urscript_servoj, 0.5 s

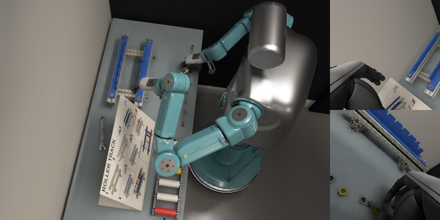R joints 25 43 -66 127 0 -77 67, 355 -143 799, 0 0 -100, 99 11 0, 12, tips 17 27 107, 18 66 108, 7 43 74. L joints 71 49 -32 134 64 -116 59, 419 236 1142, 0 0 -100, -100 0 0, 96, tips 15 12 123, 21 -106 124, 4 -106 125. Torso joints 327. Base. Camera 167 811 2365, 13 -40 -91, -92 -39 4
servoj([0.4378, 0.7556, -1.1520, 2.2180, 0.0034, -1.3493, 1.1776]) # right
rq_move(223) # right
set_thumb([0.017, 0.027, 0.107]) # right
set_index([0.018, 0.066, 0.108]) # right
set_middle([0.007, 0.043, 0.074]) # right
servoj([1.2363, 0.8590, -0.5598, 2.3459, 1.1248, -2.0160, 1.0384]) # left
rq_move(0) # left
set_thumb([0.015, 0.012, 0.123]) # left
set_index([0.021, -0.106, 0.124]) # left
set_middle([0.004, -0.106, 0.125]) # left
set_torso([0.327])
set_base([0.000, 0.000, 0.0000])

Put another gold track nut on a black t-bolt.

servoj([0.4119, 0.7261, -1.1659, 2.1213, -0.0404, -1.2692, 1.1856]) # right
rq_move(224) # right
set_thumb([0.018, 0.028, 0.107]) # right
set_index([0.018, 0.065, 0.108]) # right
set_middle([0.007, 0.043, 0.073]) # right
servoj([1.2361, 0.8585, -0.5607, 2.3434, 1.1234, -2.0147, 1.0366]) # left
set_base([0.000, 0.000, 0.0001])
